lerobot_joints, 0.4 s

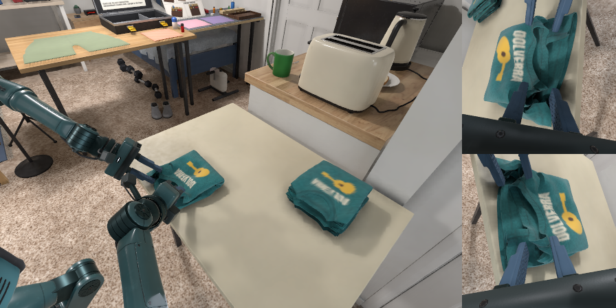R joints 101 46 -91 120 -118 54 -12, 511 -62 37, 65 46 -61, 70 -6 71, 32. L joints 128 42 -124 119 -109 26 -13, 505 55 31, 57 -56 -60, -70 5 -71, 32. Torso joints 110. Base. Camera 350 -451 553, 50 55 -67, 75 -66 3
{"right_j1.pos": 100.9, "right_j2.pos": 46.4, "right_j3.pos": -90.9, "right_j4.pos": 120.4, "right_j5.pos": -118.4, "right_j6.pos": 53.7, "right_j7.pos": -11.8, "right_grip.pos": 29, "left_j1.pos": 127.7, "left_j2.pos": 41.9, "left_j3.pos": -124.4, "left_j4.pos": 118.9, "left_j5.pos": -108.7, "left_j6.pos": 26.0, "left_j7.pos": -13.1, "left_grip.pos": 29, "t1.pos": 110.3, "forward.pos": 0.0, "left.pos": 0.0, "turn_left.pos": 0.0}

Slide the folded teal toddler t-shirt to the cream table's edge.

{"right_j1.pos": 100.6, "right_j2.pos": 45.7, "right_j3.pos": -90.9, "right_j4.pos": 118.7, "right_j5.pos": -118.2, "right_j6.pos": 53.2, "right_j7.pos": -12.8, "right_grip.pos": 29, "left_j1.pos": 127.6, "left_j2.pos": 40.6, "left_j3.pos": -124.9, "left_j4.pos": 117.0, "left_j5.pos": -107.3, "left_j6.pos": 25.0, "left_j7.pos": -14.3, "left_grip.pos": 29, "t1.pos": 110.4, "forward.pos": 0.1, "left.pos": 0.0, "turn_left.pos": 0.0}
